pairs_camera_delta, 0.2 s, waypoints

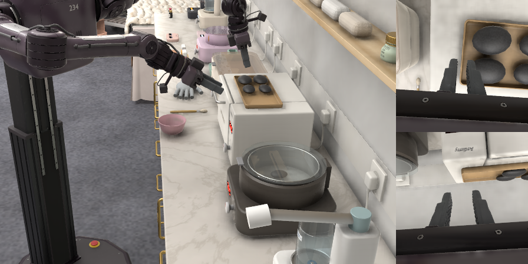R 62 -136 1563, 86 42 30, -8 -45 89, 30. L 172 -245 1809, 25 85 46, 9 46 -89, 13. Camera 865, 1 -89 -45

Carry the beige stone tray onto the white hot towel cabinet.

R: position x=-23 y=-3 z=-4 rotation rx=-0.1 ry=-0.1 rz=+0.2 | L: position x=+0 y=+0 z=+1
